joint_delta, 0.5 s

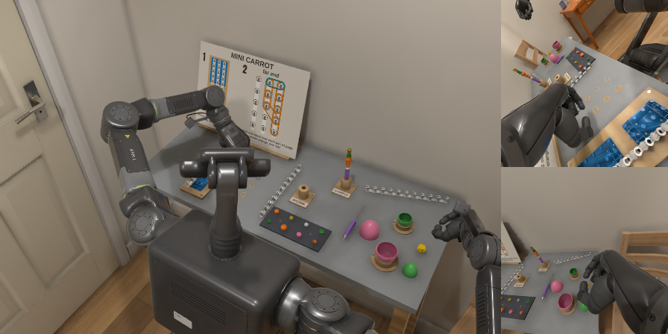R joints 86 102 -55 120 116 -51 44, 424 -335 221, 13 70 -71, 98 -18 1, 0, tips 18 36 106, 19 58 107, 6 43 75, -10 40 66, -22 39 60. L joints -50 125 49 83 145 -75 -91, 494 309 62, 0 3 -100, 20 98 3, 7, tips 17 -31 106, 18 -62 108, 7 -43 74, -10 -41 66, -21 -39 59. Torso joints 168. Base. Camera -407 -428 1132, 58 44 -69, 55 -83 -5

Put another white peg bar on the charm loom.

Rt500500500i500500500m500500500r500500500 L558485454628461706758501t500500500i500500500m500500500r500500500l500500499
